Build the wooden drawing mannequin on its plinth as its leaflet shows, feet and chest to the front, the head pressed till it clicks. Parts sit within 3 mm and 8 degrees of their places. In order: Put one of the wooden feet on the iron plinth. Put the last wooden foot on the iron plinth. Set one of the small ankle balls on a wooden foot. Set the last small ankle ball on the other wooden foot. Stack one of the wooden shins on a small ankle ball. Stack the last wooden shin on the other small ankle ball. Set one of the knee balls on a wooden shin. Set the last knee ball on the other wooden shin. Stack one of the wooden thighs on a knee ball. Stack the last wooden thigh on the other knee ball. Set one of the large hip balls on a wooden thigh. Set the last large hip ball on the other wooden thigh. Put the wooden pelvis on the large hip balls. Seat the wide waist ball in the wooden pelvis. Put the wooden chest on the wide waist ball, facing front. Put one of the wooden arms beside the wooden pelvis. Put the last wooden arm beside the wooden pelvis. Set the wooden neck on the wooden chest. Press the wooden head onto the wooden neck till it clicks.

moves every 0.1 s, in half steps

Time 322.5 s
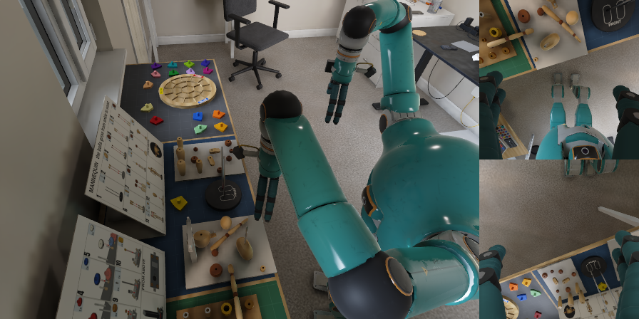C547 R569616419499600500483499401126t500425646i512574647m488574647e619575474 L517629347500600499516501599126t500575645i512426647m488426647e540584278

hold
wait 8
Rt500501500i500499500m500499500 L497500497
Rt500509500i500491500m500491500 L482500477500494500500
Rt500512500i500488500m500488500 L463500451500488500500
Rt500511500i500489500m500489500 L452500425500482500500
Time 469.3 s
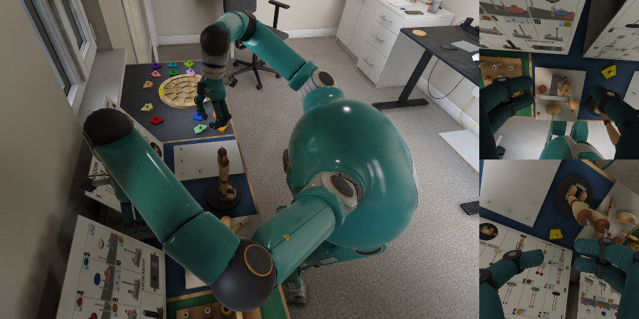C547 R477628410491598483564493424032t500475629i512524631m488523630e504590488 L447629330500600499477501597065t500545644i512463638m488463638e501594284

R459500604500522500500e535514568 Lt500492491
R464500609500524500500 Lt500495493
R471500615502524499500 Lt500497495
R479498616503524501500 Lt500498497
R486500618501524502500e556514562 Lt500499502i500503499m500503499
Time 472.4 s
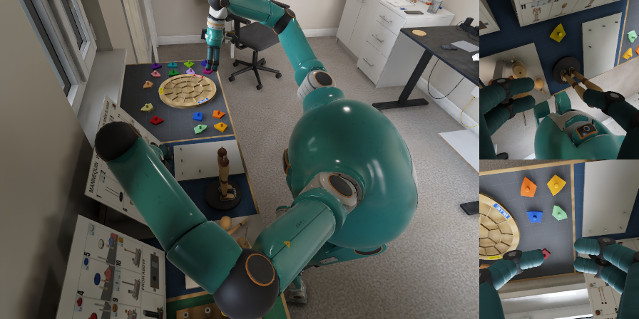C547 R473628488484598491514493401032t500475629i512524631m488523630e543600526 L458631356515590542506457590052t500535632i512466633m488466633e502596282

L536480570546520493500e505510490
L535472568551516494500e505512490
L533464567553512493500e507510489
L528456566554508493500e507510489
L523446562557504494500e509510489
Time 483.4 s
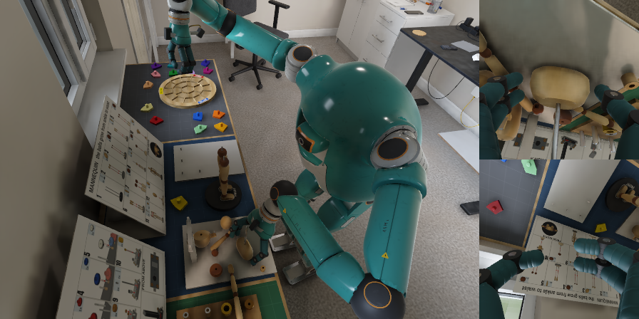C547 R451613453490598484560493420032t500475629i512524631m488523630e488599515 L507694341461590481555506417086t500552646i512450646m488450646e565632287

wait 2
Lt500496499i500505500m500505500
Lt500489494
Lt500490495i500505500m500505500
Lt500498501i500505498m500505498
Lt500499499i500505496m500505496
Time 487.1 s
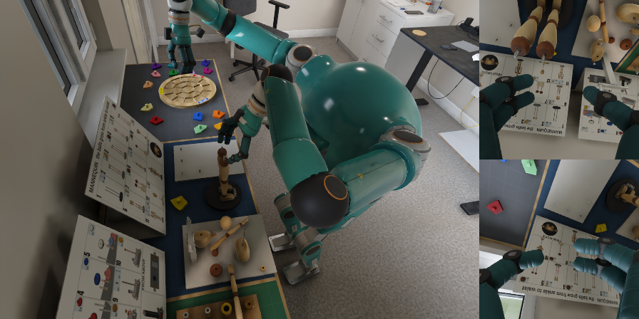C547 R451613453490598484560493420032t500475629i512524631m488523630e488599515 L492629384453588492528506404060t500539641i512462642m488462642e532589316

L481498551i500498500
L490504527
hold
hold
hold
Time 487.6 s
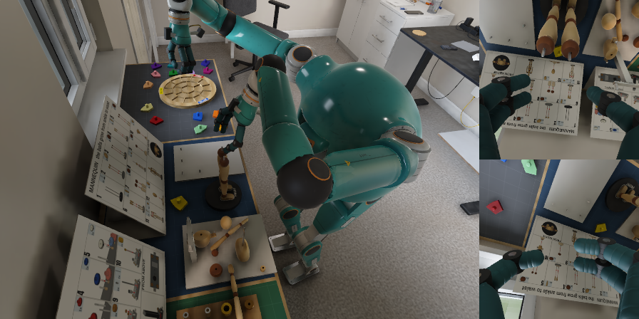C547 R451613453490598484560493420032t500475629i512524631m488523630e487599515 L489629391453588493527507404065t500541640i512460642m488460642e528589322

L510502472500498500500t500499499i500502498m500502498
L519502441500494500500t500495493i500505493m500505493
L527500417499474498500m500505493e545480445
L534504405499452496500i500504494m500504494e550460454
Re501496502 L529530417499440496500t500499498e537466473
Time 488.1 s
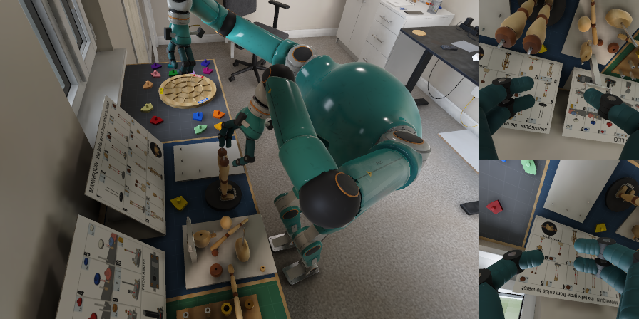C547 R451613453490598484560493420032t500475629i512524631m488523630e488599515 L495630374456588484545506411054t500536634i512465635m488465635e537586311

L521560436499436496500t500499499e510494492
L515576451498436494500t500500503i500501500m500501500e492508507
L510580461501436496500t500498503i500503499m500503499e485508511
L508582468501436496500t500500499i500499500m500499500e479524513
L509584470501436496500i500499500m500499500
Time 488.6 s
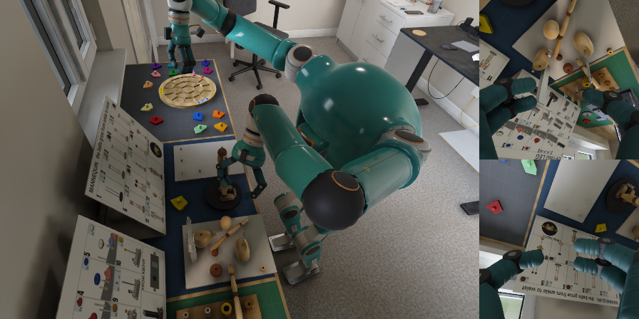C547 R451613453490598484560493420032t500475629i512524631m488523630e488599515 L500650359477590463589503454050t500535635i512468633m488468633e536587311

L508588472501436497500
L506592473501438497500
L507598470503440497500
L509600470504446499500
L509588470502460499500e503548489
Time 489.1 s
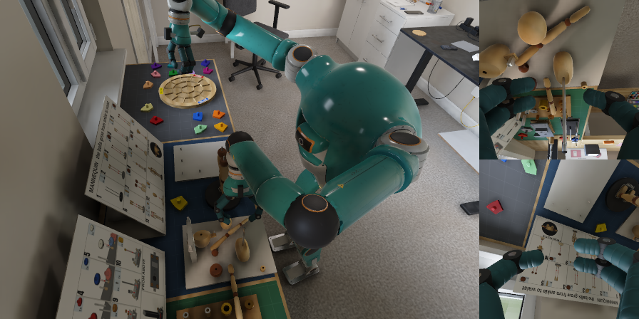C547 R451613453490598484560493420032t500475629i512524631m488523630e488599515 L503677351505591459599500511053t500535633i512466633m488466633e532605310

L506566475502480499500
L504534486501492502500
hold
L500500500
hold
L500502500
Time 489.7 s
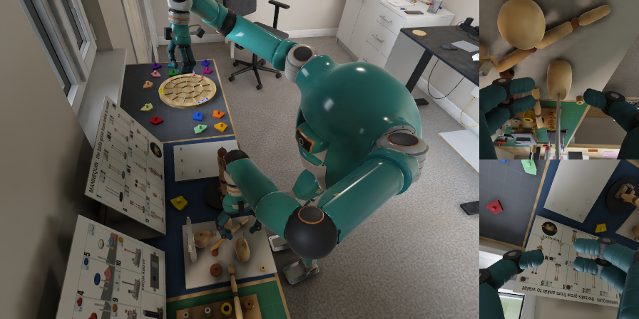C547 R451613453490598484560493420032t500475629i512524631m488523630e488599515 L504686348508591460598500521053t500535633i512466633m488466633e533609309

L499516492
L501530483500498500500
L504540473500496500500
L506544468500496500500
L504534475
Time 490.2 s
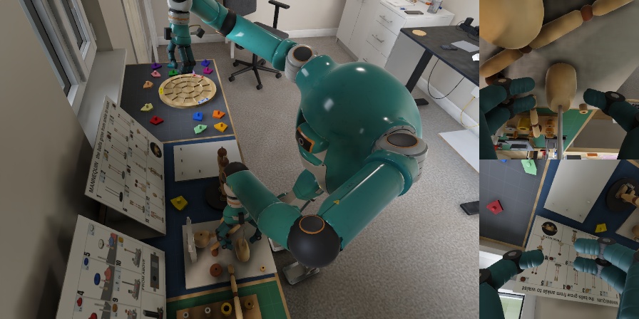C547 R451613453490598484560493420032t500475629i512524631m488523630e488599515 L504694342509591460597500523053t500535633i512466633m488466633e535614306

L502520487
L502510493
L503506495
hold
hold
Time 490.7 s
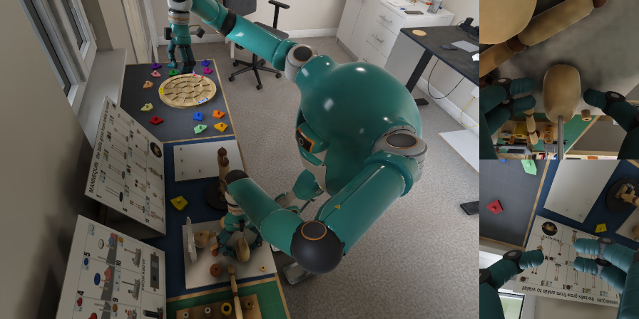C547 R451613453490598484560493420032t500475629i512524631m488523630e488599515 L505697340509591460597500523053t500535633i512466633m488466633e536615305

hold
Lt500495497i500505497m500505497
hold
hold
Lt500498499i500505499m500505499
Li500505500m500505500
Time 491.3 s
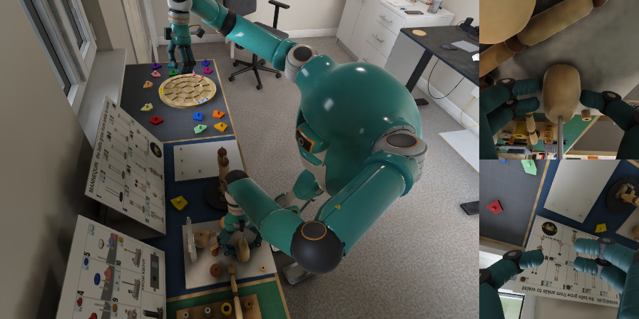C547 R451613453490598484560493420032t500475629i512524631m488523630e488599515 L505697340509591460597500523042t500531629i512472630m488472630e536615305

Lt500499500i500505500m500505500
Lt500493500i500505500m500505500
Lt500494500i500505500m500505500
Lt500500499i500505500m500505500
Lt500500499i500501499m500501499
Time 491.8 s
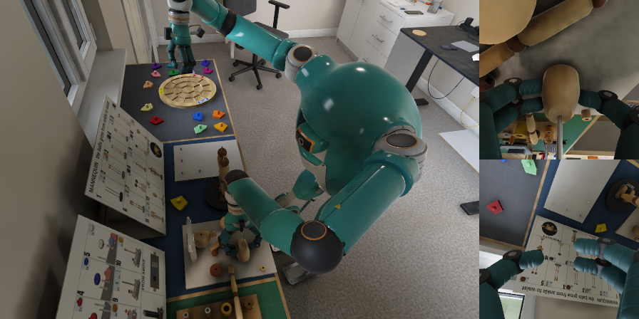C547 R451613453490598484560493420032t500475629i512524631m488523630e488599515 L505697340509591460597500523034t500529630i512478631m488477631e536615305

Lt500497498i500502498m500502498
Lt500493498i500502498m500503498
Li500503499
Lt500493498i500505499m500505499
Lm500506499
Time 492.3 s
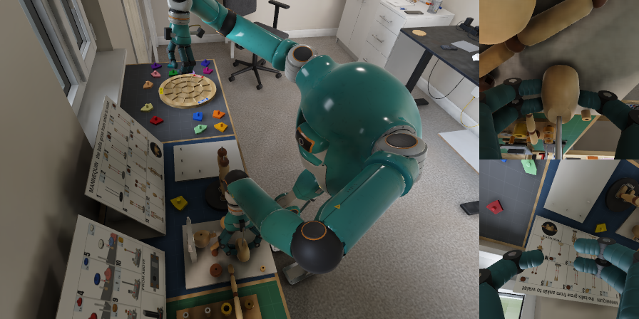C547 R451613453490598484560493420032t500475629i512524631m488523630e488599515 L505697340509591460597500523033t500527629i512477630m488477630e536615305

hold
Li500506498
L500498500
L500492500
L500480500
L500468500
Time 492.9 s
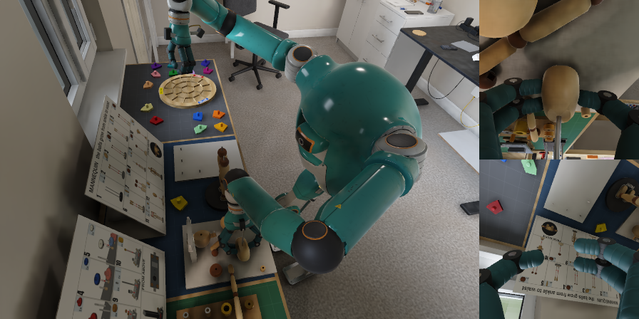C547 R451613453490598484560493420032t500475629i512524631m488523630e488599515 L505695340509591460597501523032t500527629i512478631m488478631e536614304

L499448503
L498422507e504452499
L497396522e498438507
L493378542502502499500e492430520
L490376560502504499500e483416539
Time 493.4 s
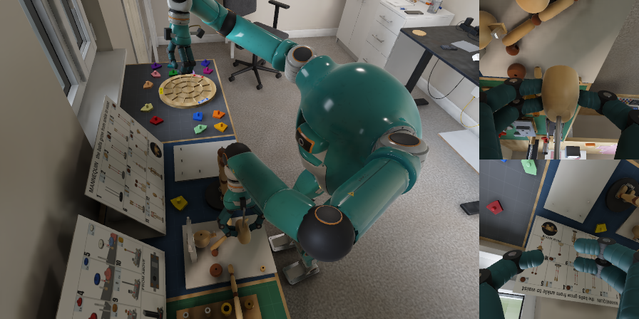C547 R451613453490598484560493420032t500475629i512524631m488523630e488599515 L504672345508592461597501522032t500527629i512478631m488478631e537600306

L487376576500504500500e478402560
Re501500502 L487388589500504500500e476406575
L485398600503504501500e478416585
L482412605e481424595
L482428605502502499500e482440599
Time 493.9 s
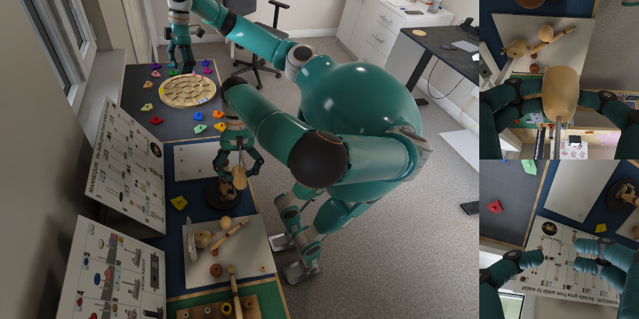C547 R451613453490598484560493420032t500475629i512524631m488523630e488599515 L500641370506592462598501519032t500527629i512478631m488478631e531576327

L485450595e488452592
L489472575501502502500e491470575
L493490549e492490547
L496498520
L499500503
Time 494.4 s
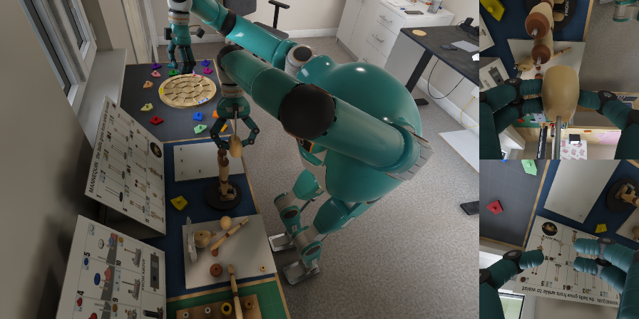C547 R451613453490598484560493420032t500475629i512524631m488523630e488599515 L497634388505592462598502518032t500527629i512478631m488478631e528569344

hold
hold
L480508511496500499500
L463514521491502499500
L463518523489502499500
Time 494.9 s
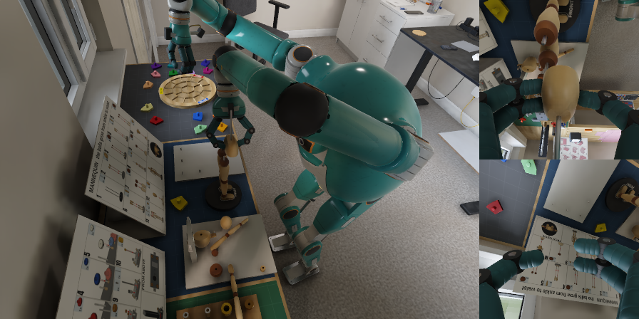C547 R451613453490598484560493420032t500475629i512524631m488523630e488599515 L493635390505591459599502517032t500527629i512478631m488478631e526571349

L472518518492502501500
L482516510496502501500
L489516506498502501500
L495514504
L499512503
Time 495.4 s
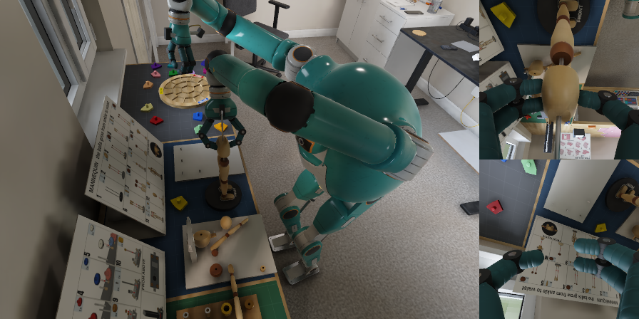C547 R451613453490598484560493420032t500475629i512524631m488523630e488599515 L489640393505589455599502515032t500527629i512478631m488478631e523575355

L500510500
L500510500
L500508500
hold
hold
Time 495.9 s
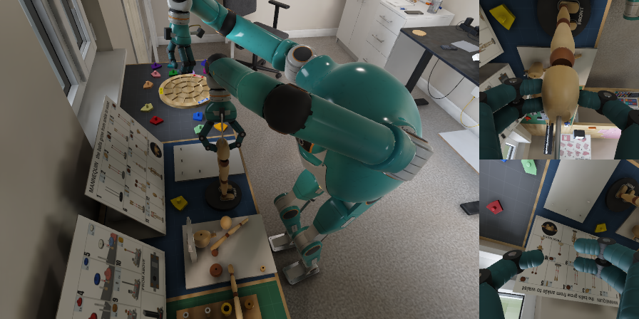C547 R451613453490598484560493420032t500475629i512524631m488523630e488599515 L488642393505589455599503515032t500527629i512478631m488478631e522576355

Lt500495499i500506497m500506497
hold
L500508500
L500514500
L500514500
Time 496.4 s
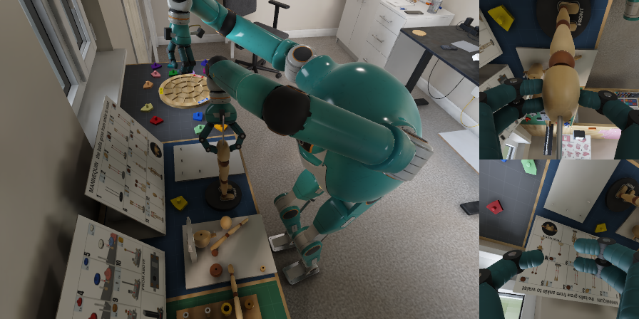C547 R451613453490598484560493420032t500475629i512524631m488523630e488599515 L488644393505589455599502515033t500527630i512478631m488478630e522577355

L500508500
L500504500
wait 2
Lt500495499i500504498m500504499
Lt500498500i500501500m500501500
Lt500501500i500499500m500499500
Lt500502500i500498500m500498500
Lt500504500i500496500m500497500
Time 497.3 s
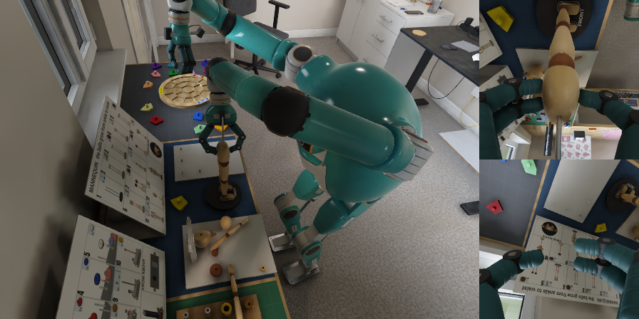C547 R451613453490598484560493420032t500475629i512524631m488523630e488599515 L488645393505589455599503515035t500529630i512477631m488476631e522577355

Lt500505500i500495500m500496500
Li500494500m500494500
Lt500501500
hold
hold
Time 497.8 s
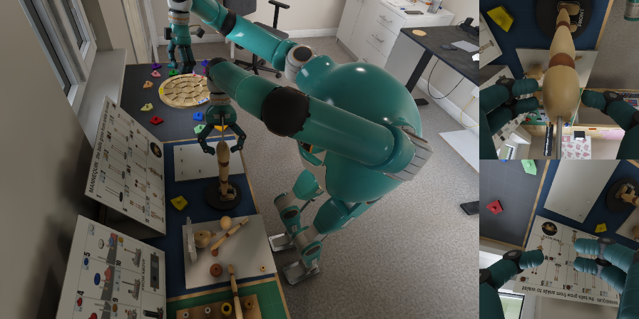C547 R451613453490598484560493420032t500475629i512524631m488523630e488599515 L488645393505589455599503515045t500532630i512470631m488470631e522577355

hold
L498468501t500501500i500498500m500498500
L497434497500506500500e518462503
L500412468500526500500
L503408434502548499500
